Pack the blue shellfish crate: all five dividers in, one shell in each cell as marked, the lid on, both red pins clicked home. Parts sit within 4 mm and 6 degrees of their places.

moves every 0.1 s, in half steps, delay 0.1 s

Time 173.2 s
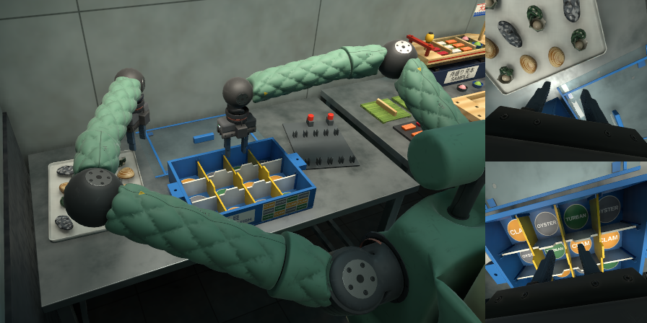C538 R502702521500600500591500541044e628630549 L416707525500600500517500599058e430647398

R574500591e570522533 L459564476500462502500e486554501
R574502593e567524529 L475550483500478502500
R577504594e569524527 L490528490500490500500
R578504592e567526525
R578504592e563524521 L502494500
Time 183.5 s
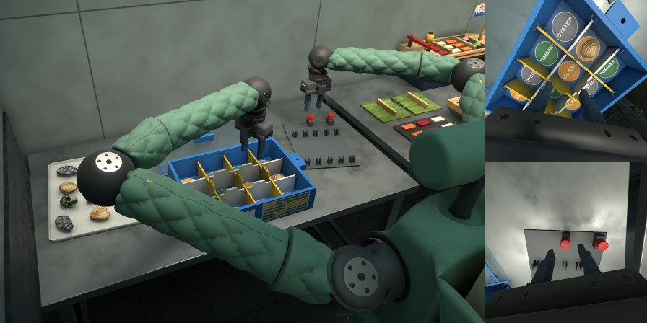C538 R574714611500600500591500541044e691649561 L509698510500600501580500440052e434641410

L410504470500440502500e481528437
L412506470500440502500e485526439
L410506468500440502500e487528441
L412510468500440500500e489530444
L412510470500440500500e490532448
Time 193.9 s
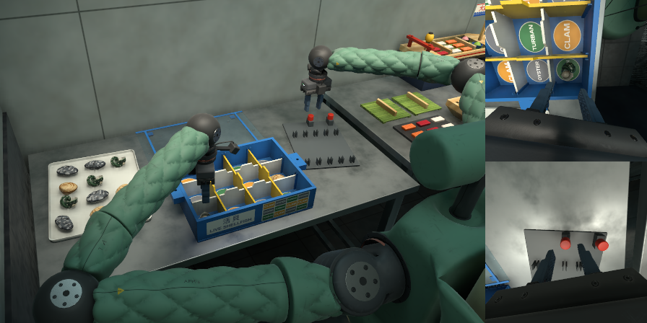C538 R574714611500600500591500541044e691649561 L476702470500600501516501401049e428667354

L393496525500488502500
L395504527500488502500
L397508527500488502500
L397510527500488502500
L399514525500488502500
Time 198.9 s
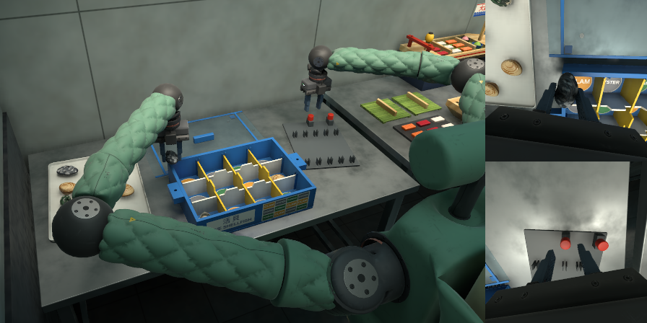C538 R574714611500600500591500541044e691649561 L452706514500600500595500532037e429649390

L594492530500438500500e515468569
L590492532500440500500e515472567
L592494532500438500500e519466569
L590496530500438500500e521470571
L590494530502440500500e523470571
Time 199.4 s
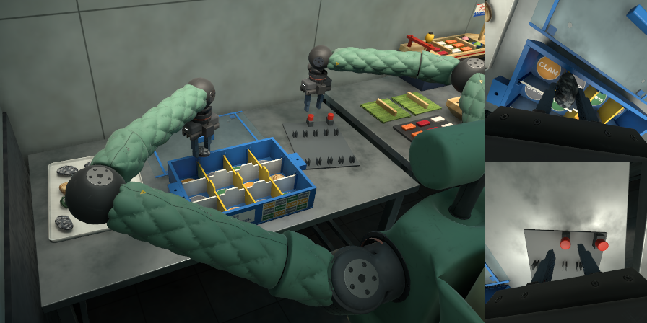C538 R574714611500600500591500541044e691649561 L475705522500600499564501577037e433640404

L594496532502438500500e528468575
L592496532500440500500e530468577
L592498532500438500500e534468578
L592498532502438500500e538468578
L590500530502440498500e540468576
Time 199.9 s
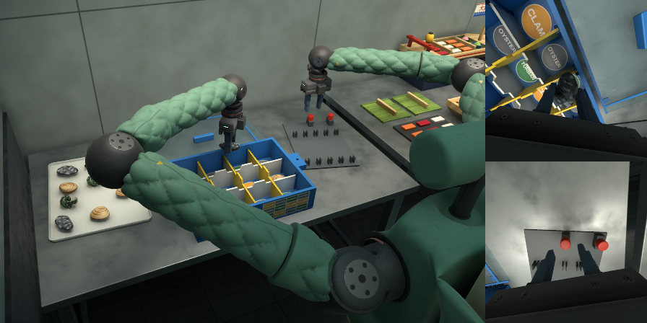C538 R574714611500600500591500541044e691649561 L499705530499600499514501599037e441631421

L587500528500442498500e542470576
L590502530500440500500e546470580
L585506528500442500500e548476578
L571510525502460500500e541486568
L555512517500480500500e531496555
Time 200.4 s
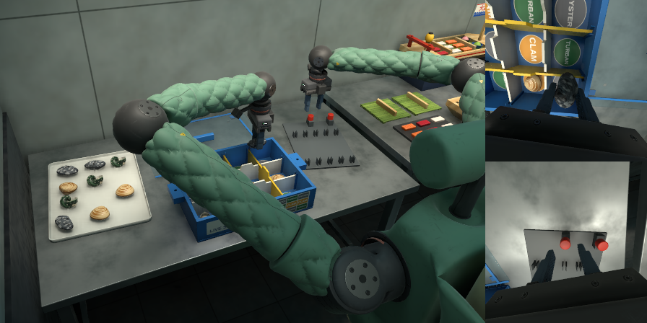C538 R574714611500600500591500541044e691649561 L519707537500600499468500595037e450623434

L530508507
L510500502
hold
hold
hold
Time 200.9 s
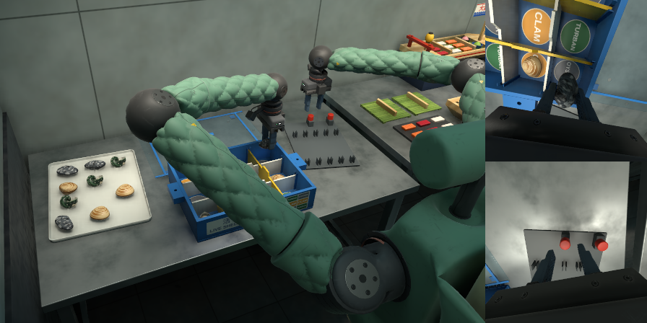C538 R574714611500600500591500541044e691649561 L526709540500600499460501592037e454622440

hold
L500498496
L498498496
hold
hold
hold
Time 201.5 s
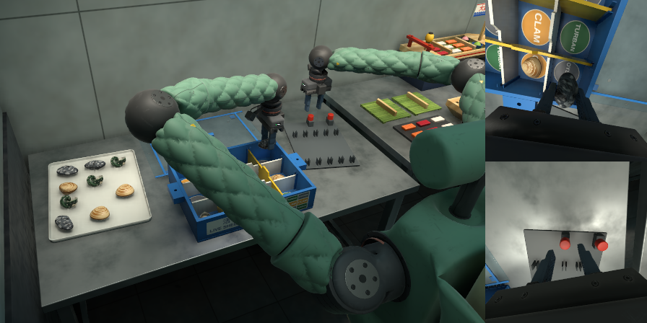C538 R574714611500600500591500541044e691649561 L526709540500600499460501592037e454622440

L500522498502504500500
L498550496502506500500
L498578496500506500500e493542530
L498586498e498542536
L500574498e500538534
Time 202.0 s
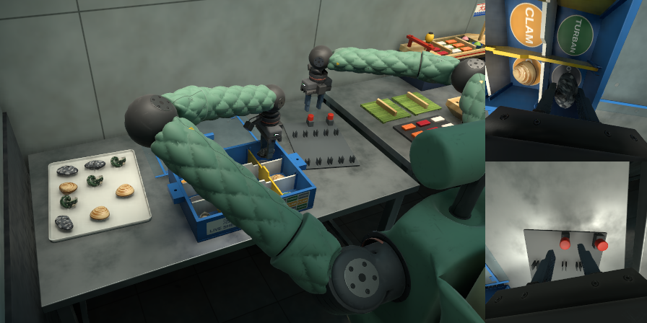C538 R574714611500600500591500541044e691649561 L525721539500600500463500593037e453626442

L502554496e497532526
L502526498e499522518
L500510498500500500510e501516514
L500500498500500500509e503512514
L500498498e501510512
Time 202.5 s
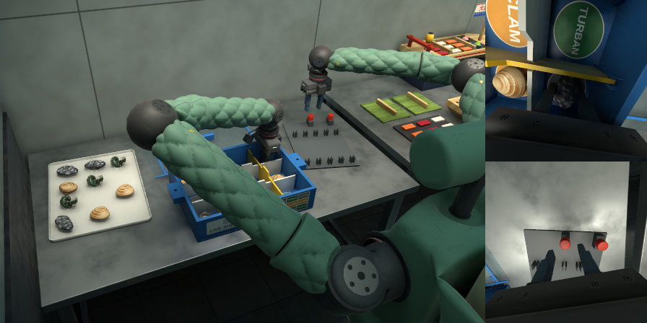C538 R574714611500600500591500541044e691649561 L525731539500600500463500593047e452631446

Le500508510
hold
hold
hold
L500472498
L500444498
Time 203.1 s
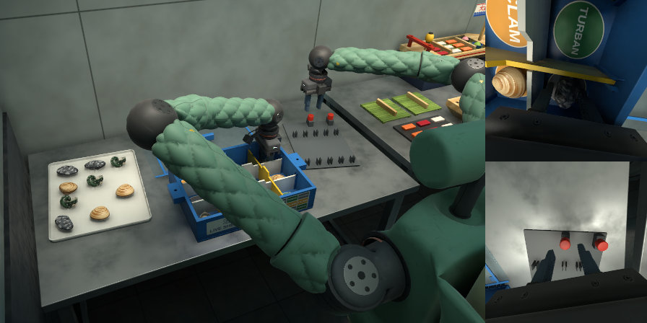C538 R574714611500600500591500541044e691649561 L525731539500600499463500593046e452630445

L500414498e505476488
L502398498e509468486
L502386500e511464483
L496392498e509468484
L466418498
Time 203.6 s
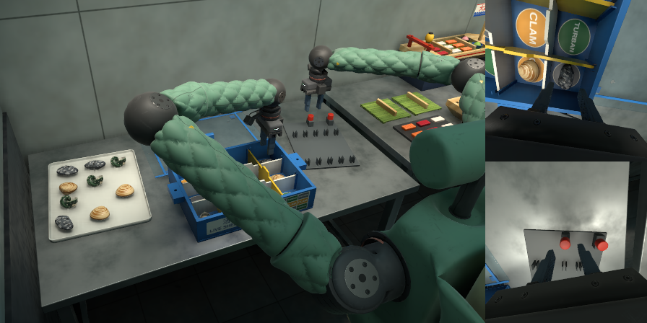C538 R574714611500600500591500541044e691649561 L525708539500600500463500593046e454621438

L430448497500500500505
L402482495
L392498495500502500500e466532466
L386508495e468532465
L390510495500504500500e471534471
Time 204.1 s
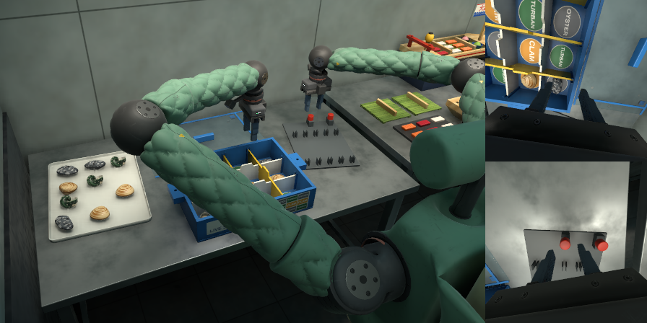C538 R574714611500600500591500541044e691649561 L504699539500600500464500593051e446625426

L392510495e473536473
L390512495e475536477
L392514495500502502500e479536483
L392514497e481534487
L392514497500502502500e483532489
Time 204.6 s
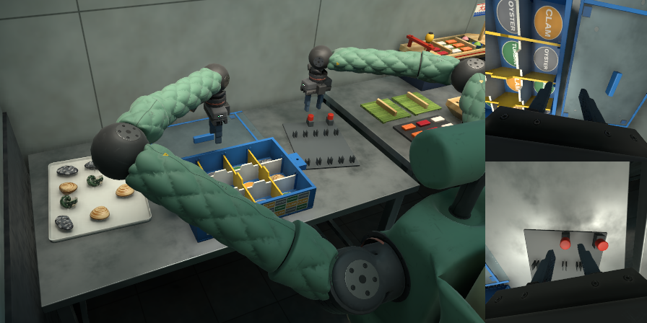C538 R574714611500600500591500541044e691649561 L476703538500600500466500594051e439633417

L392514495500502500500e486530495
L394516495e488528497
L390518495500502502500
L394516497500504502500
L394518497e492530508
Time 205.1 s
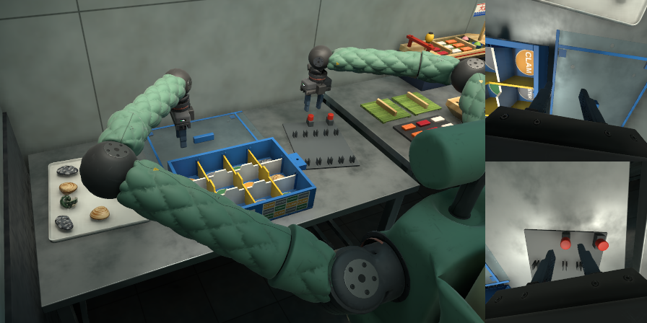C538 R574714611500600500591500541044e691649561 L450708538501600499467501595051e436638412

L396518497502502502500e495524512
L396518497e495526518
L396518497500502502500e497526524
L394522495e495536530
L396524497500502500500e493550530
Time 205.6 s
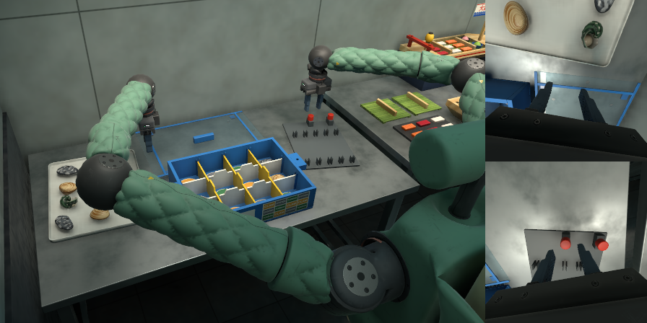C538 R574714611500600500591500541044e691649561 L419714538500600500470500595051e433646412

L400526495e494552532
L420526496500502502500
L444522497
L476510499
L494500498
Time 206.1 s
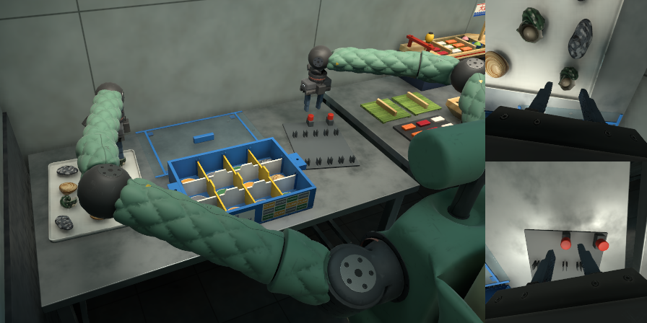C538 R574714611500600500591500541044e691649561 L398721537500600500471501596051e431654414

hold
hold
hold
hold
L504496500
L506496500
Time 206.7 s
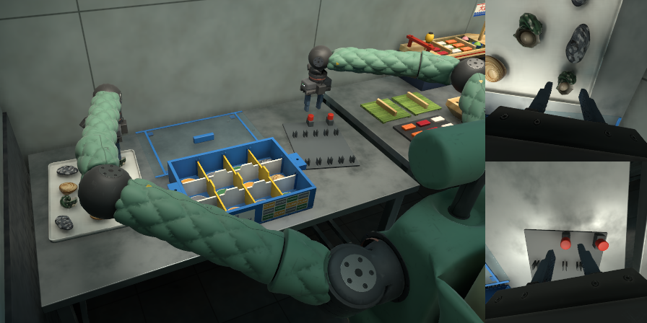C538 R574714611500600500591500541044e691649561 L398721537500600500471500596051e431654414

hold
hold
hold
L502518498
L502542496500500500497
L502550496
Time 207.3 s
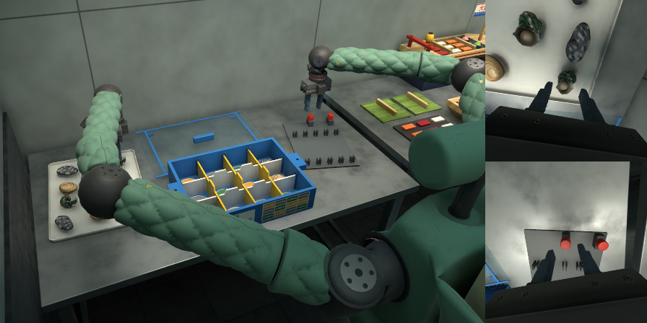C538 R574714611500600500591500541044e691649561 L398722537500600500471500596051e431654414

L502536498
L504520500502500500497e503512524
L504506500
L504496500500500500497
L502496498
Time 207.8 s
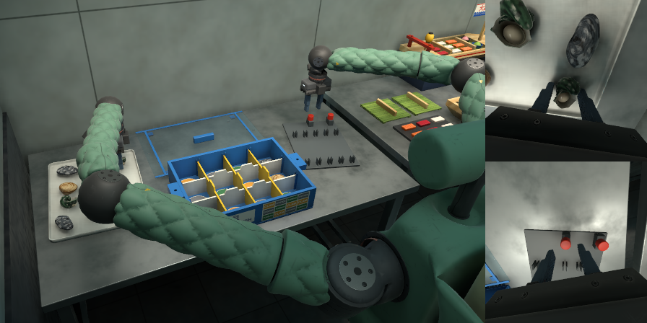C538 R574714611500600500591500541044e691649561 L398732537500600500471500596043e431657414

L502496498500500500497
hold
L502496498500500502497
hold
L504496500500500500497
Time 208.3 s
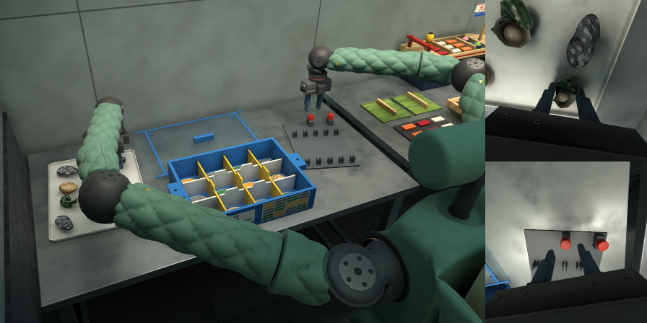C538 R574714611500600500591500541044e691649561 L398732537500600500471500596039e431658414

L504478500
L502452498500500500497
L520436497500510500497
L550440496500526500497e506480506
L568454495500544500497
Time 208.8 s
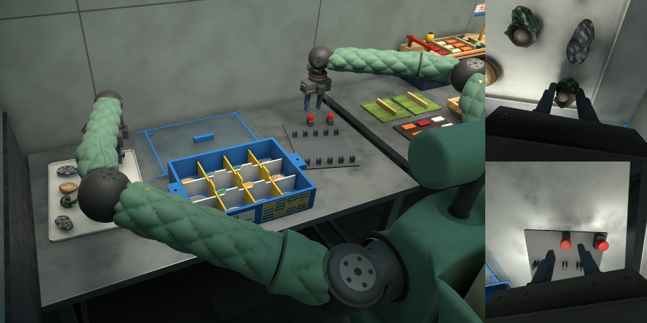C538 R574714611500600500591500541044e691649561 L399725537500600500473500596038e431656413

L568466495500554500497
L566476495500560500497
L564478495500562500497e502498508
L564478495500562500497e503496512
L568476495500564500500e502496510
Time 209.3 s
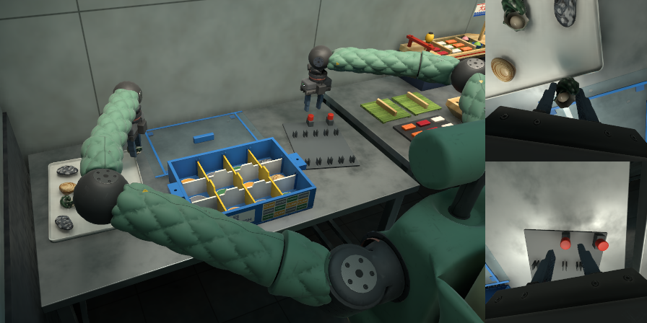C538 R574714611500600500591500541044e691649561 L417717536500600500525500597037e431652408

L566478495500562500497e503498512
L566480493500562500500e503500514
L566482495500562500500e503500516
L566482495500562500500e503500518
L566482495500562500497e503502518
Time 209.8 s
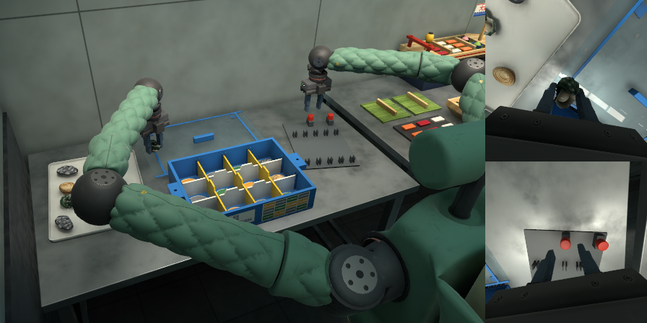C538 R574714611500600500591500541044e691649561 L433713534500600500573500568037e430651407

L566482495498562500500e505500520
L566484495498562500500e505500522
L568484495500562498500e505498522
L566484495500562498500
L566484495500562500500
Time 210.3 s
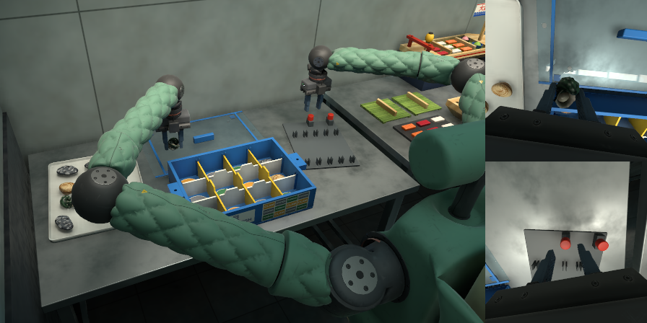C538 R574714611500600500591500541044e691649561 L450709533500600500598500519037e431650407

L568486495500562500500
L568486495500562500500e505498526
L566488495500562500500e507494528
L568486495500562500500e507496530
L568488495500560500500e507498530
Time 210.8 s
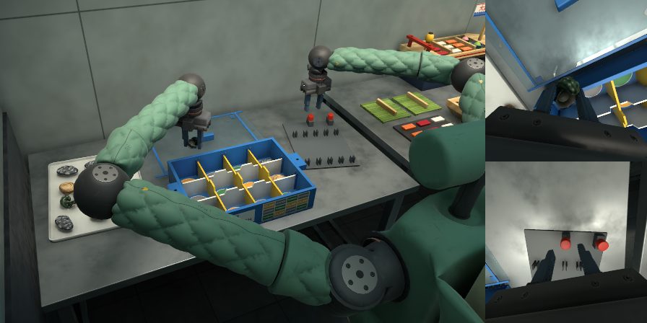C538 R574714611500600500591500541044e691649561 L465707532500600500595500469037e432649409

L570488495500562500500
L570490495500564500500
L568492495500562500500
L568492495500562500500e510500538
L568494495500560500500e512496539
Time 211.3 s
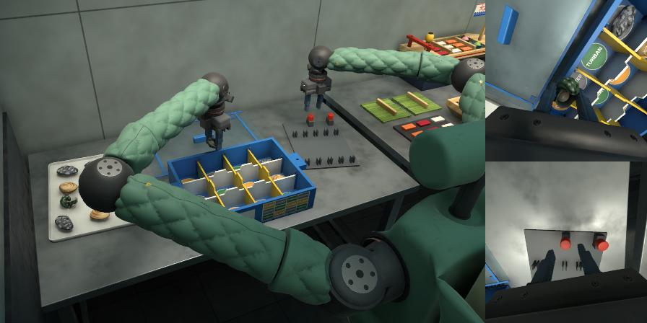C538 R574714611500600500591500541044e691649561 L484705531500600500560501420037e433648415

L570496495500562500500e510500538
L568500495500562500500e510506540
L560510495500550500500e510508540
L550518496500530498500e508512536
L534516496500514498500e505510528
